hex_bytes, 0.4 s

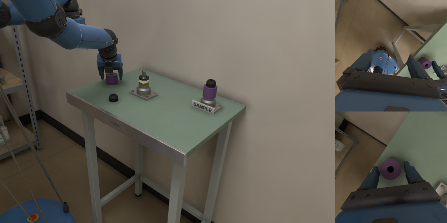R -221 428 1086, -4 85 53, 100 0 8, 69. L -396 333 1199, 7 100 4, 96 -6 -26, 94. Base. Camera 464, 3 48 88, 100 -6 0

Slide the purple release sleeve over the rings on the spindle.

7FA80080A800800800DB9800800800800800800000800800800
